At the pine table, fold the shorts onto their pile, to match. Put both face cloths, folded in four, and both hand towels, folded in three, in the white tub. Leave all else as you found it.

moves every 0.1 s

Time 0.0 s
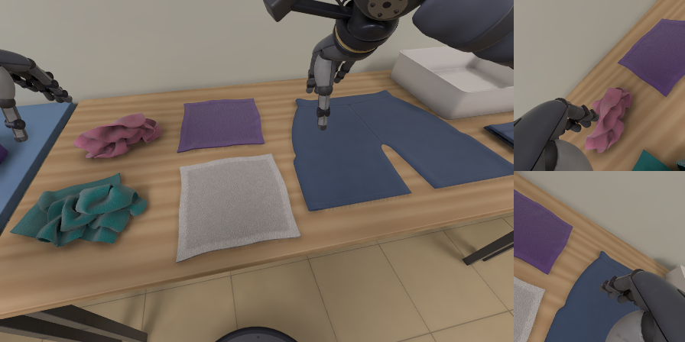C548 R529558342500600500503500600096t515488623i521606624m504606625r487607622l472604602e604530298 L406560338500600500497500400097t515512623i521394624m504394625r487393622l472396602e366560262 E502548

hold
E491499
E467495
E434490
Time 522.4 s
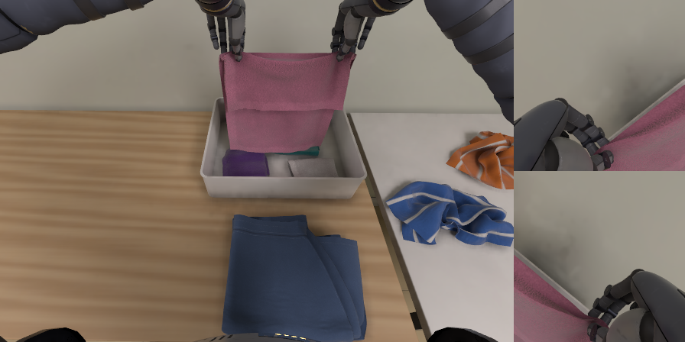C553 R546560372500599512492488599002t516543623i522560626m504560626r487554622l473555609e606555303 L491560372500599512492512401002t519457623i521439626m504441625r487447622l472446609e415526309 E500553

hold
hold
hold
hold
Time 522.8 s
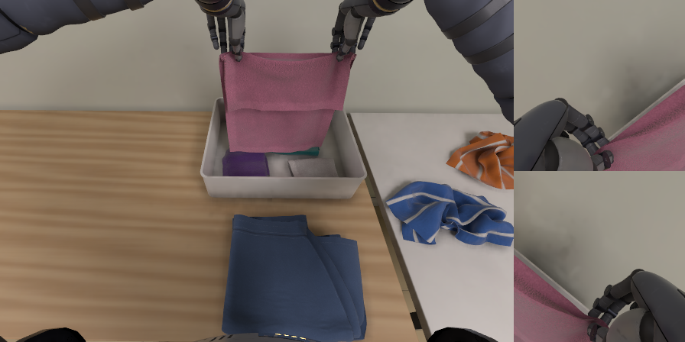C553 R546560372500599512492488599002t516543623i522560626m504560626r487554622l473555609e606555303 L491560372500599512492512401002t519457623i521439626m504441625r487447622l472446609e415526309 E500553

hold
hold
hold
hold
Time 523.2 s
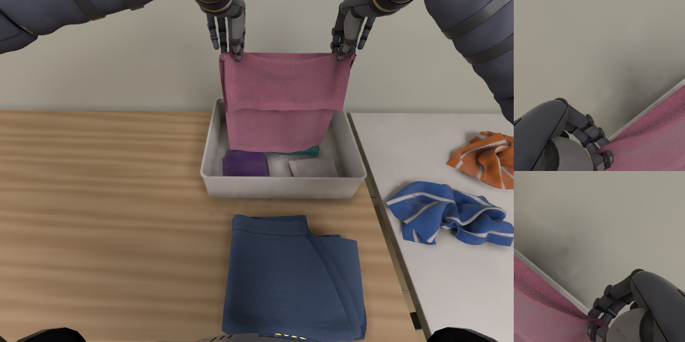C553 R546560372500599512492488599002t516543623i522560626m504560626r487554622l473555609e606555303 L491560372500599512492512401002t519457623i521439626m504441625r487447622l472446609e415526309 E500553

hold
hold
hold
hold
hold
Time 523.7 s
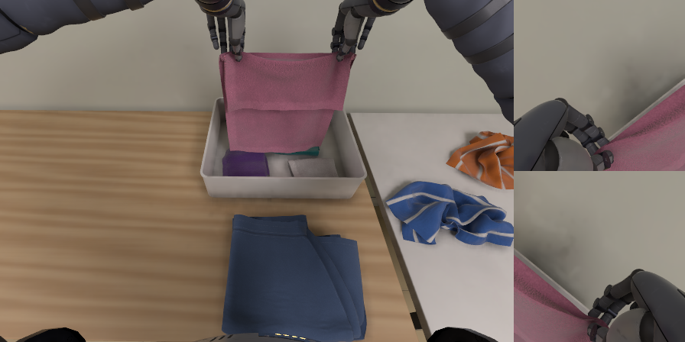C553 R546560372500599512492488599002t516543623i522560626m504560626r487554622l473555609e606555303 L491560372500599512492512401002t519457623i521439626m504441625r487447622l472446609e415526309 E500553

hold
hold
hold
R500504501 L500504502
R500508503 L499508503
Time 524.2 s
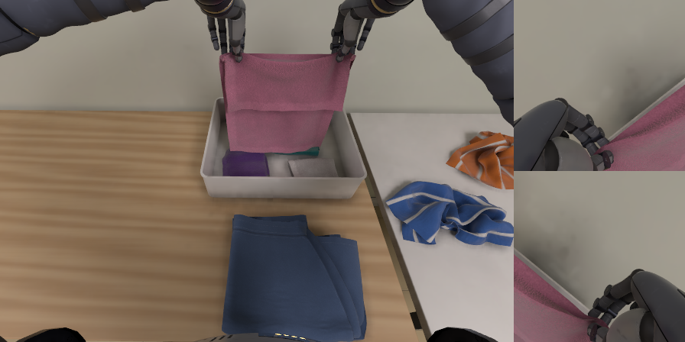C553 R546560373500599512492488599002t516543623i522560626m504560626r487554622l473555609e606555304 L491560373500599512492512401002t519457623i521439626m504441625r487447622l472446609e415527309 E500553

R500512506 L499512506
R499514508 L499514508
R499515509501499500500 L499515510501500500500
R500514511502499500500 L499514511502500500500
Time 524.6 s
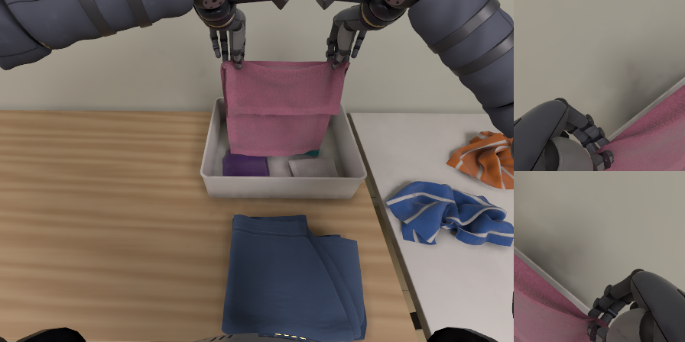C553 R545567376500599513491487599002t516543623i522560626m504560626r487554622l473555609e606558303 L490567377500599513492513401002t519457623i521439626m504441625r487447622l472446609e415530310 E500553

R501512512502500500500 L499512512502500500500
R500509513 L500510513502500500500
R500508515501500500500 L500507515
R500506516502500500500 L499506516501500500500
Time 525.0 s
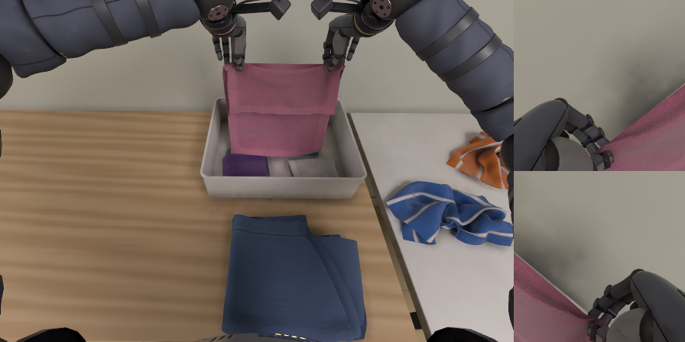C553 R545571383500599515491485599002t516543622i522560626m504560626r487554622l473555609e604561304 L490571383500599515492515401002t519457623i521438626m504441625r487447622l472446609e417533312 E500553

R499505517 L499505517502500500500
R500505517 L500504517e507501503
R500505517502500500500 L499505517
R500505516 L500505516501500500500
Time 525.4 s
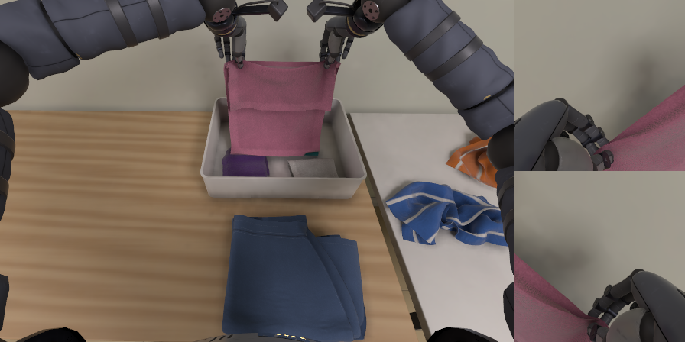C553 R545573390500599517491483598002t516543622i522560626m504560626r487554622l473555609e601562306 L490573390500599517492517402002t519457623i521438626m504441625r487447622l472446609e420535313 E500553

R500507515 L500507515502500500500
R500507515501500500500 L499508515
R500509515502500500500 L499509515501499500500
R500509514 L500509514501500500500
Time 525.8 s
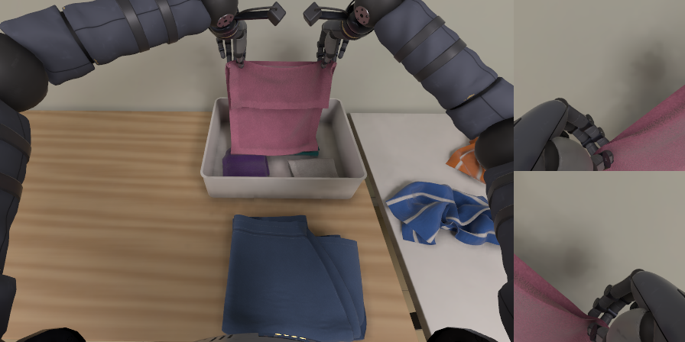C553 R545576396500598518491482598002t516543622i522560626m504560626r487554622l473555609e598563308 L490576396500598518492518402002t519457623i521438626m504441625r487447622l472446609e423538315 E500553

R500508510 L500508511501500500500
R500506507 L500505507
R500503503501500500500 L499502503
hold
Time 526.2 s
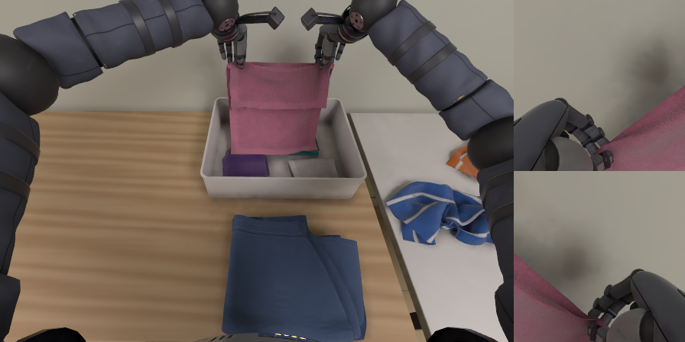C553 R545579400500598519491481598002t516543622i522560626m504560626r487554622l473555609e596564308 L490579400500598519492519402002t519456623i521438626m504441625r487447622l472446609e425540316 E500553

hold
R500499500 L500500500
hold
hold
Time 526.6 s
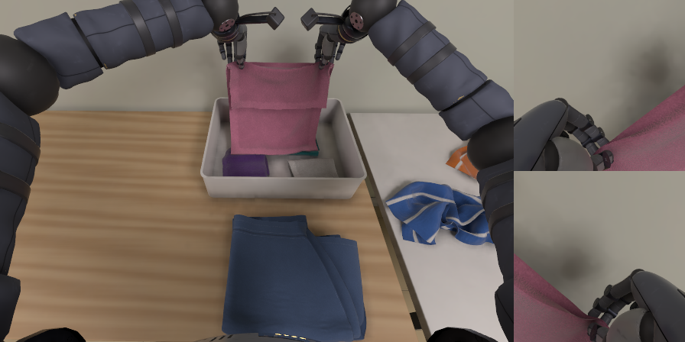C553 R545579400500598520492481598002t516543622i522560626m504560626r487554622l473555609e596564309 L490579400500598519492519402002t519456623i521438626m504441625r487447622l472446609e425540316 E500553

hold
hold
hold
hold
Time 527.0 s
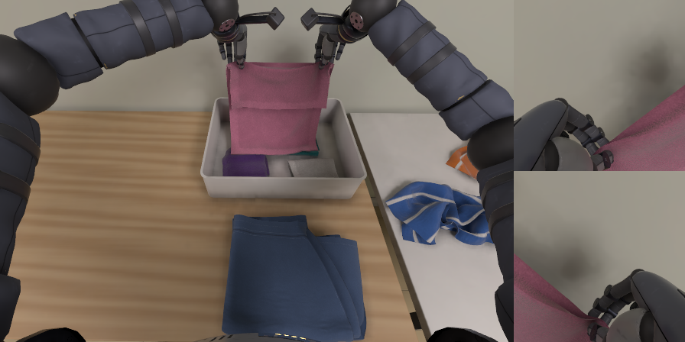C553 R545579400500598520492481598002t516543622i522560626m504560626r487554622l473555609e596564309 L490579400500598519492519402002t519456623i521438626m504441625r487447622l472446609e425540316 E500553

hold
hold
hold
R500499501 L500498501501500500500
R500500503 L500497504
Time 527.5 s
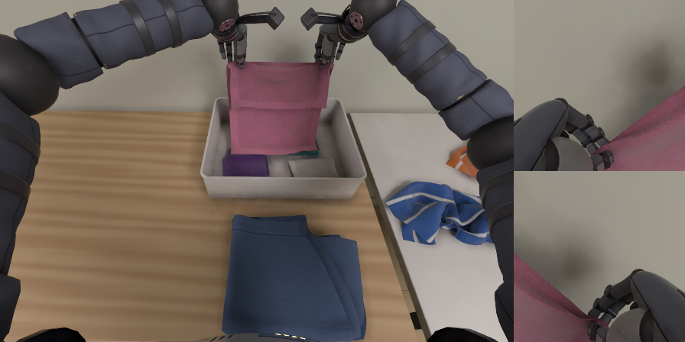C553 R545579400500598520492481598002t516543622i522560626m504560626r487554622l473555609e596564309 L490579401500598520492520402002t519456623i521438626m504441625r487447622l472446609e425540316 E500553

R500500505 L500496507
R501500507501500500500 L500495508501500500500
R500499507 L500494509
R500499507501500500500 L500493509
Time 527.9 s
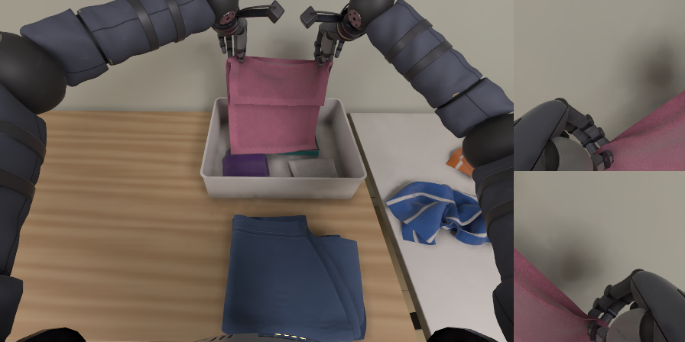C553 R545579403500598520492480598002t516543622i522561626m504560626r487554622l473555609e595564309 L490577404500598521492521402002t519456623i521438626m504441625r487447622l472446609e427540316 E500553

R500500507 L499493509501500500500
R500500506501500500500 L499494508
R500500505 L500496507
R500500504 L500497505501500500500
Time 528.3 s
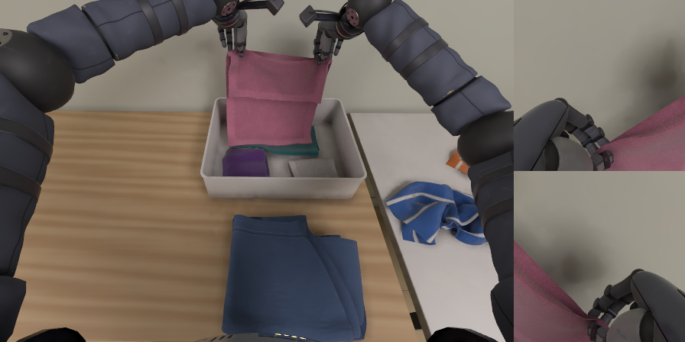C553 R545579406500598521492479597002t516543622i522561626m504560626r487554622l473555609e593563310 L490574408500598521492521403002t519456623i521438626m504441625r487447622l472446609e430539317 E500553

hold
hold
hold
hold
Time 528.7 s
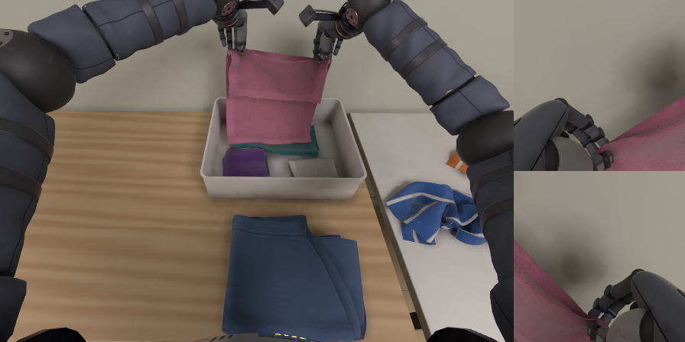C553 R545579406500598521492479597002t516543622i522561626m504560626r487554622l473555609e592563311 L490574408500598522492522403002t519456623i521438626m504441625r487447622l472446609e430539317 E500553

hold
hold
hold
R501496497 L500497498
R501493494 L500494495499499500500
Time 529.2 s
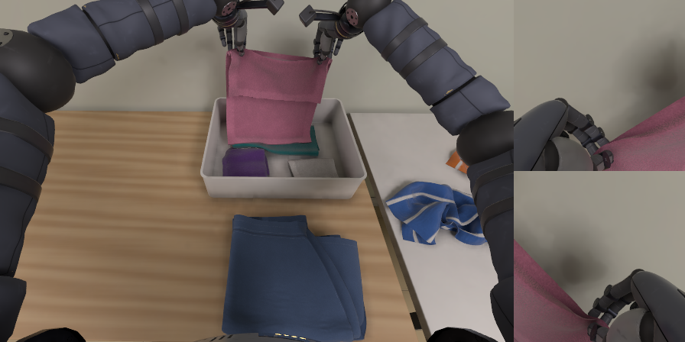C553 R545579406500598521492479597002t516543622i522561626m504560626r487554622l473555609e593563310 L490574408500598522492522403002t519456623i521438626m504441625r487447622l472446609e430539317 E500553

R500490492e505493498 L499492492e498490498
R500488490499501500500 L499491491499500500500e495491497
R500486489 L499490490499500500500
R500487489499500500500 L499490490498500500500
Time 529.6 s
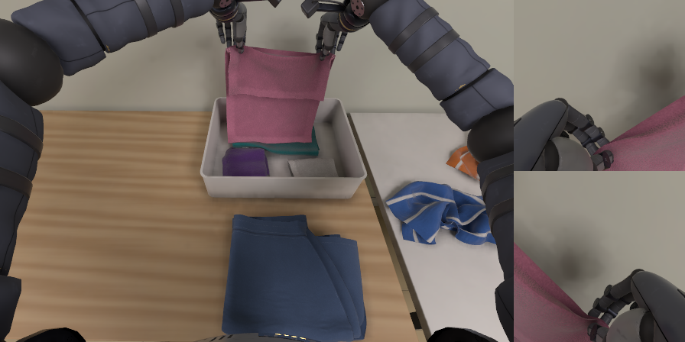C553 R545574402500598521492479598002t516543622i522561626m504560626r487554622l473555609e595560310 L490570404500598520492520402002t519456623i521438626m504441625r487447622l472446609e428536316 E500553

R500488489498500500500 L500490490
R501489488 L500491489499500500500
R500489488499500500500 L500492488498500500500
R500490488499500500500 L499492489
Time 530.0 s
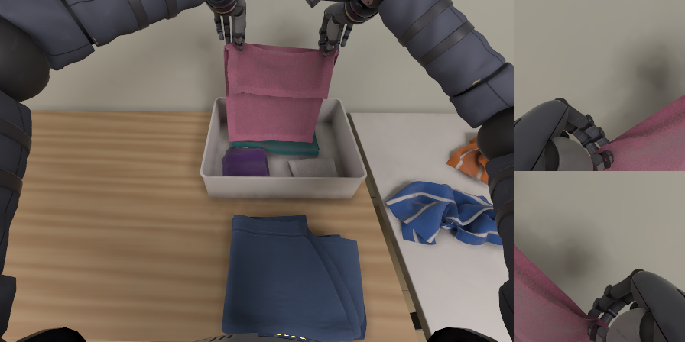C553 R545569397500598519493481598002t516543622i522561626m504560626r487554622l473555609e597558309 L490567399500598518492518402002t519457623i521438626m504441625r487447622l472446609e426533315 E500553

R500490488498500500500 L499491489499500500500
R500490487 L500491489498499500500
R501489487499500500500 L500491488
R501490486498500500500 L500492488498500500500
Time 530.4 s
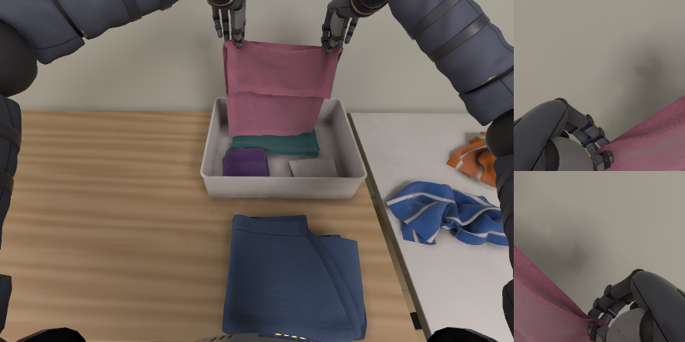C553 R545565392500599517493483598002t516543622i522561626m504560626r487554622l473555609e599557308 L490563395500599516493516402002t519457623i521438626m504441625r487447622l472446609e424531314 E500553

R500491486 L500492488
R500492486 L500493488499500500500
R500494486499500500500 L500495487499500500500
R500496485498500500500 L500497486498500500500e494494496
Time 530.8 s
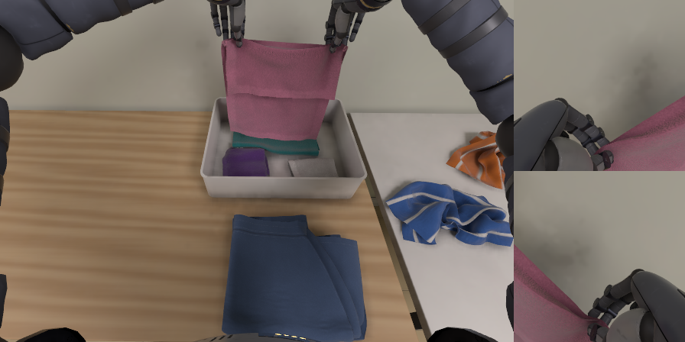C553 R545561385500599515493485599002t516543622i522560626m504560626r487554622l473555609e601556307 L490560389500599515493515401002t519457623i521439626m504441625r487447622l472446609e422530313 E500553

R500497484 L500498486
R501497484 L500498486
R501497484499500500500 L500498485499500500500
R500498485498500500500 L499499485
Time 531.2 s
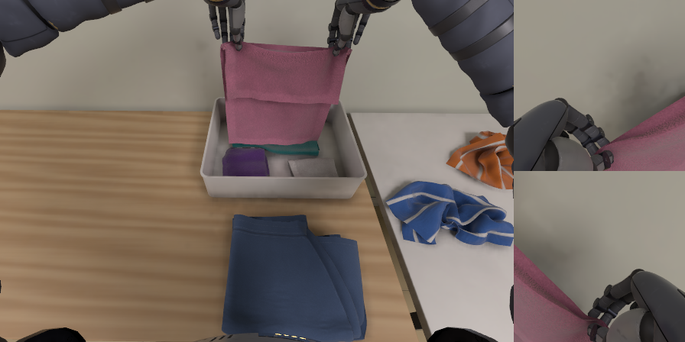C553 R545560379500599514493486599002t516543622i522560626m504560626r487554622l473555609e603556305 L490559383500599513493513401002t519457623i521439626m504441625r487447622l472446609e419528311 E500553

R500499488 L499499488
R500500491e506497496 L500500492499500501500
R500500495i498481493e503497498 L500500496
hold
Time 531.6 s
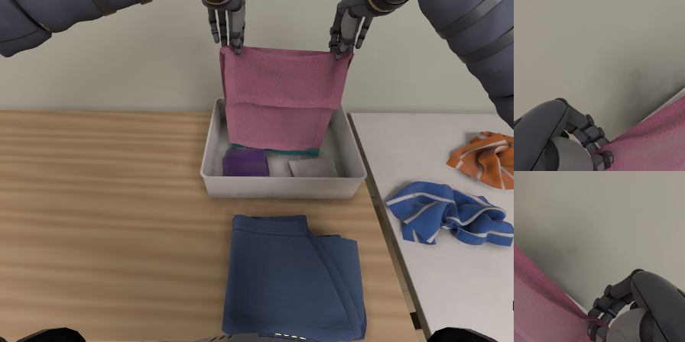C553 R545560375500599513493487599002t516543622i522560626m504560626r487554622l473555609e605555304 L490559379500599512492512401002t519457623i521439626m504441625r487447622l472446609e418527311 E500553

hold
hold
Rt503525488r500499500
R501500500 L500500500
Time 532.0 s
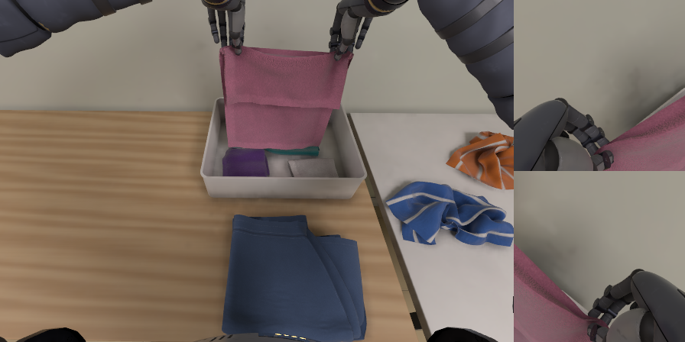C553 R545560375500599513493488599002t516543623i522560626m504560626r487553622l473555609e605555304 L490560379499599512492512401002t519457623i521439626m504441625r487447622l472446609e418527311 E500553

R501503501m500490496 L500503501
R500507502t503525487i498480492 L500507502
R500511503l500499500 L499511504
R500513504501499500500t503526487 L499513506501500500500
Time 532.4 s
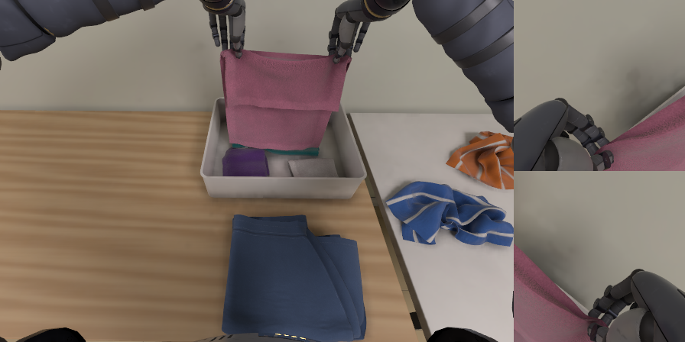C553 R545563375500599513493488599002t516543623i522561626m503560626r487553622l473555609e605557304 L490562380499599512492512401002t519457623i521439626m504441625r487447622l472446609e418529311 E500553

R500512506 L499512508
R501512507501500500500 L500511509501500500500
R501511508 L500510510502500500500
R500510509502500500500 L499510511
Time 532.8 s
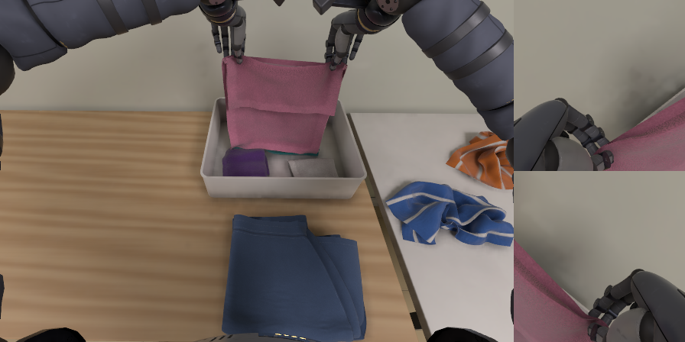C553 R545568379500599514492486599002t515543623i521561626m503560626r487553622l473554609e605560304 L490567384500599514492514401002t519457623i521439626m504441625r487447622l472446609e418532312 E500553

R500509510502500500500 L499508513502500500500
R500508511 L499507513
R500506513501500500500 L500506513e505502502
R500505514502500500500 L499506514501499500500e506501502
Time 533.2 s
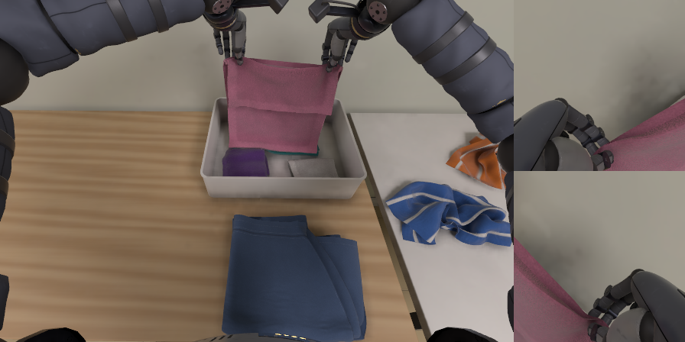C553 R545572384500599516492484598002t515543623i521561626m503560626r487553622l473554609e604562305 L490571390500599515492515401002t519457623i521439626m504441625r487447622l472446609e421534314 E500553

R501505514 L499505514502499500500
R501506514501500500500 L499506513502500500500
R500506514502500500500 L500506512
R500507513 L499507512501500500500
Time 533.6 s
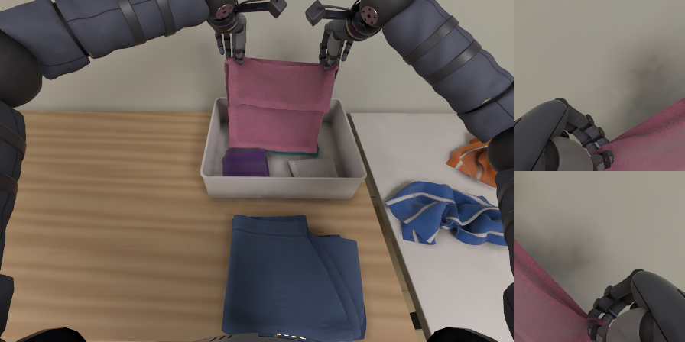C553 R545574389500598518492482598002t515544623i521561626m503560626r487553622l473554609e601563306 L490573395500598517492517402002t519457623i521439626m504441625r487447622l472446609e423536315 E500553

R501508512 L499507511
R501508511501500500500 L500508509501500500500
R500505507 L500505505
L499501502
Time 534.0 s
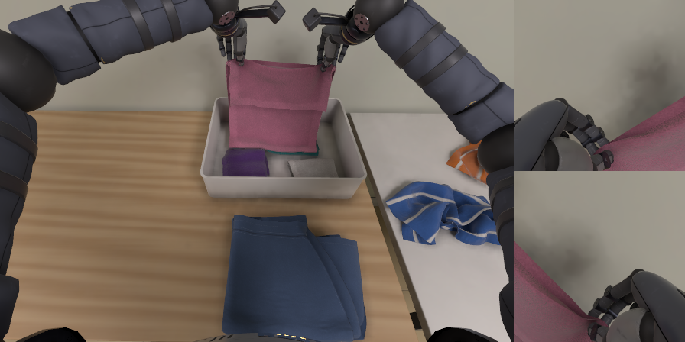C553 R545578394500598519492481598002t515544623i521561626m503560626r487553622l473554609e599564307 L490577399500598518492518402002t519457623i521439626m504441625r487447622l472446609e425538315 E500553

hold
hold
R501503505 L500503503501500500500
R501508509 L500507507
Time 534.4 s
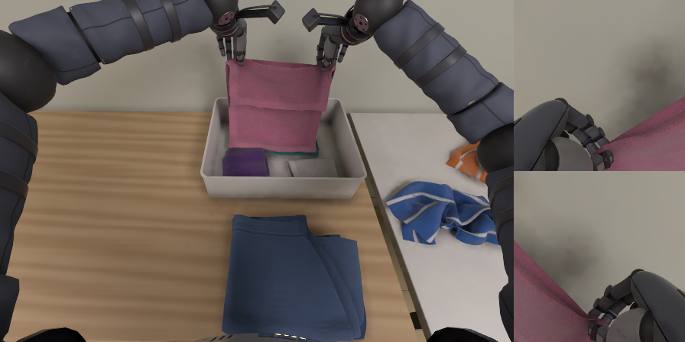C553 R545578395500598519492481598002t515544623i521561626m503560626r487553622l473554609e599564307 L490577400500598519492519402002t519457623i521438626m504441625r487447622l472446609e425539316 E500553

R500509509501500500500 L499509507
R500506506 L499506505
R500502503
Rr500499500 L500500500
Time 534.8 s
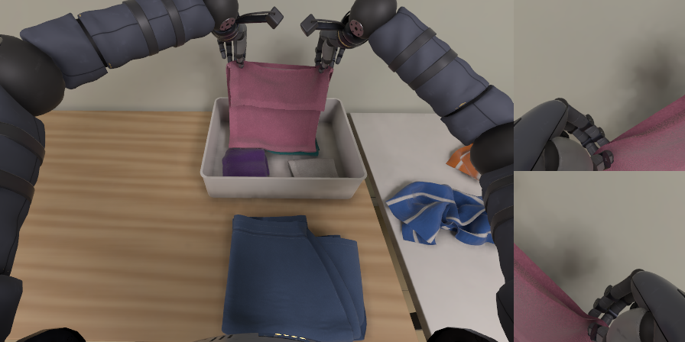C553 R545581398500598520492480598002t515544623i521561626m503560626r487553622l473554609e598565307 L490580402500598519492519402002t519457623i521438626m504441625r487447622l472446609e426540316 E500553

hold
hold
hold
hold
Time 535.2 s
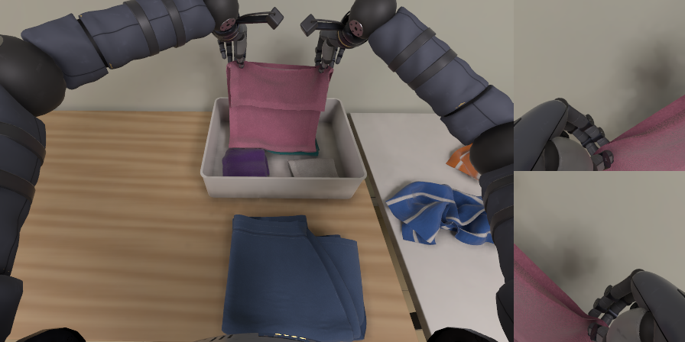C553 R545581398500598520492480598002t515544623i521561626m503560626r487552622l473554609e598565307 L490580402500598519492519402002t519457623i521438626m504441625r487447622l472446609e426540316 E500553

R500500499
hold
hold
hold
